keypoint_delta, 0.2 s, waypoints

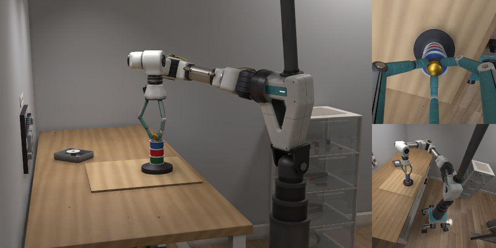R -118 392 1855, 0 100 0, 100 0 5, 24, tips 0 -17 199, 16 10 199, -17 10 199. Base. Camera 538, 0 18 98, 100 1 0

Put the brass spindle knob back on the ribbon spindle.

R501501501518500516480500482t500510497i486495496m514492495
